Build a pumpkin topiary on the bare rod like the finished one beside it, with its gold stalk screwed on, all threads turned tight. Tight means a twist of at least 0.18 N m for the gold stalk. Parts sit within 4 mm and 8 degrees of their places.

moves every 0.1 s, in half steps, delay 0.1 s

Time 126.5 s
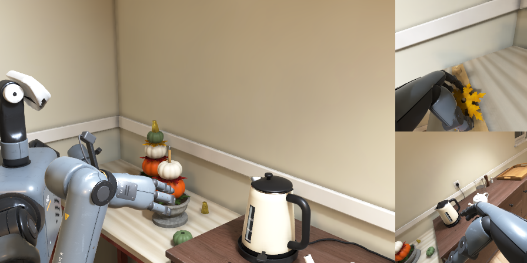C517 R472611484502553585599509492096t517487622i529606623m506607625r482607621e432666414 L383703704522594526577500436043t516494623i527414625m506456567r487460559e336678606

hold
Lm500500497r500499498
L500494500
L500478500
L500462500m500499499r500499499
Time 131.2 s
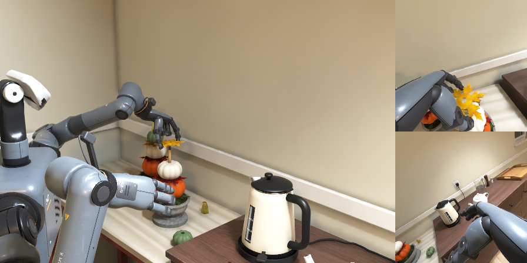C517 R472611484502553585599509492096t517487622i529606623m506607625r482607621e432666414 L477636646528594480440500420043t517494623i527413625m506455563r486458556e370636651

L500510500
L500510500
L500510500t503490500
L500510500
L498510501
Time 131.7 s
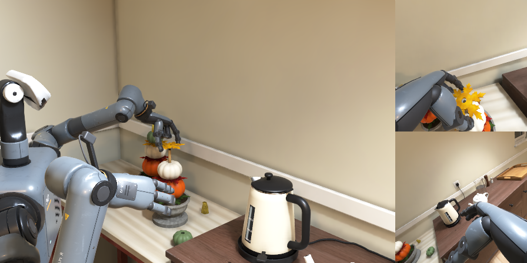C517 R472611484502553585599509492096t517487622i529606623m506607625r482607621e432666414 L477639646528594480440500420043t518494623i527413625m506455563r486458556e369638650

L498508501
L499504498
Lt500490500
hold
hold
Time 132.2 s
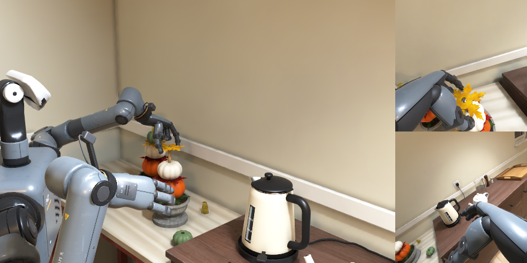C517 R472611484502553585599509492096t517487622i529606623m506607625r482607621e432666414 L477640646528594480440500420043t517494623i527413625m506455563r486458556e368638650

L500510500
L501532502
L501546502
L500550500
L500544500
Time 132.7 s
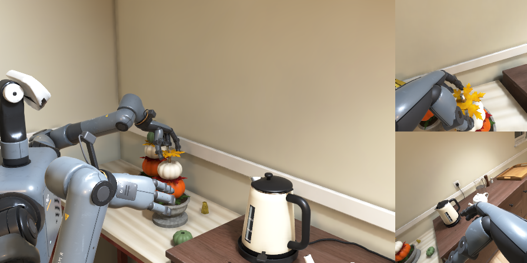C517 R472611484502553585599509492096t517487622i529606623m506607625r482607621e432666414 L477649646528594480440500420043t517494623i527413625m506455563r486458556e365642649

L500532500
L499522498
hold
hold
hold
